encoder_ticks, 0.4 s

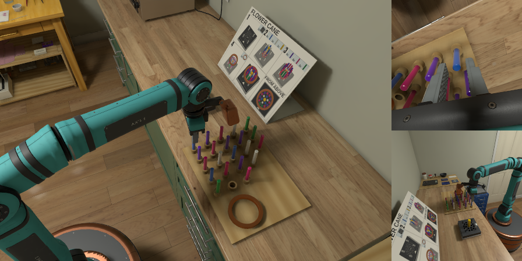R joints -24 -3 97 0 85 24, 584 230 101, 0 0 -100, 0 100 0, 28. Camera 444 -363 861, 15 62 -77, 97 -24 0
1779,2019,3154,2050,3018,2317,28

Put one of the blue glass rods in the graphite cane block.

1779,2020,3152,2050,3019,2317,0
